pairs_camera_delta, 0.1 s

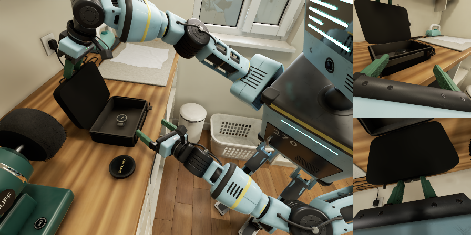R -330 -148 560, -54 58 61, -12 67 -73, 40. L -87 37 639, -74 -48 48, 65 -29 70, 110. Camera 510, 8 -73 -68

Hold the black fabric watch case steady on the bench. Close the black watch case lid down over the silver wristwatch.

R: position x=-2 y=+1 z=+1 rotation rx=+0.0 ry=+0.1 rz=+0.0 grip=-3 | L: position x=-3 y=+7 z=+5 rotation rx=+0.4 ry=+1.7 rz=-1.5
